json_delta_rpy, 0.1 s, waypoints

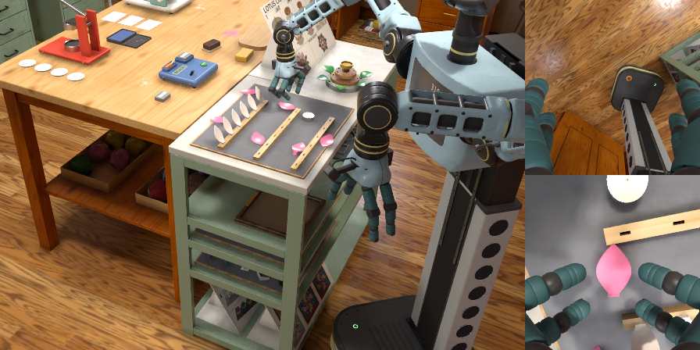R 280 -570 913, -9 10 -99, 78 63 -1, 40, tips 19 -28 112, 19 28 112, -19 28 112, -19 -28 113. L 431 348 1190, 0 0 -100, 24 -97 0, 112, tips 19 66 131, 19 -66 131, -19 -66 131, -19 66 131. Base. Camera 855 1163 1918, -22 -78 -59, -97 25 3

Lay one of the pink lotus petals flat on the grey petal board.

{"right": {"position": {"x": 1.0, "y": 0.8, "z": -12.5}, "thumb": {"thumb_x": 0.0, "thumb_y": -0.2, "thumb_z": 0.2}, "index": {"index_x": 0.0, "index_y": 0.4, "index_z": 0.3}, "middle": {"middle_x": 0.0, "middle_y": 1.1, "middle_z": 0.8}, "ring": {"ring_x": 0.0, "ring_y": -0.2, "ring_z": 0.1}}, "left": {"position": {"x": -0.6, "y": -0.2, "z": 0.3}, "rotation": {"roll": 0.1, "pitch": 0.1, "yaw": -0.3}}, "base": {"forward": 0.4, "left": 0.6, "turn_left": 0.0}}
